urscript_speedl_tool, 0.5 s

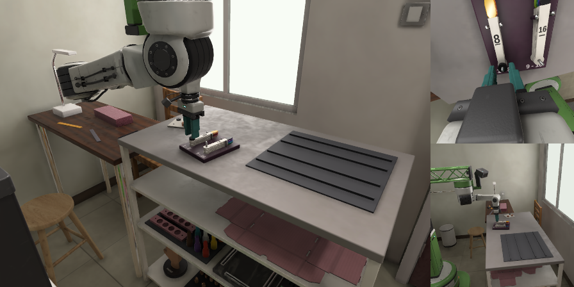R -90 406 927, 0 100 1, 66 0 -75, 30. Base. Camera 1321, -1 44 90, 100 1 0

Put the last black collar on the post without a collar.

speedl(in_tool([0.067, -0.148, -0.049, 0.00, 0.00, 0.00]), a=5)
rq_move(174)
set_base([0.000, 0.000, 0.000])
